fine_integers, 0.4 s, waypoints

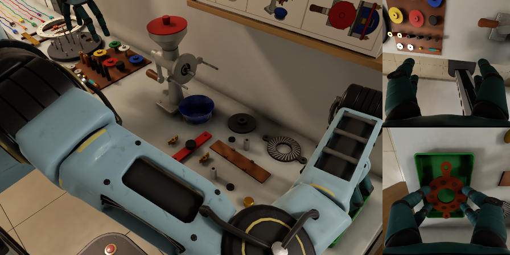R 424 -494 54, 0 0 -100, 10 99 0, 56, tips 19 -36 131, 19 36 131, -19 36 131, -19 -36 131. L 417 252 223, 0 0 -100, 0 -100 0, 112, tips 19 66 131, 19 -66 131, -19 -66 131, -19 66 131. Base. Camera -2 -539 595, 52 51 -69, 64 -76 -8
42380,-49385,5368,-1627,-31328,-24,5575,1912,-3575,13080,1857,3620,13109,-1857,3608,13115,-1857,-3585,13107,41721,25181,22292,31416,11,-42,11170,1858,6610,13104,1857,-6607,13105,-1857,-6607,13105,-1857,6613,13102,0,0,0

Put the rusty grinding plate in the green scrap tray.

42302,-49506,3845,-1770,-31416,85,4094,1892,-1882,12781,1857,1120,12510,-1857,1013,12514,-1857,-1086,12508,41709,25189,22295,31408,10,-23,11170,1858,6610,13105,1857,-6607,13105,-1857,-6607,13105,-1857,6613,13102,3,12,-1
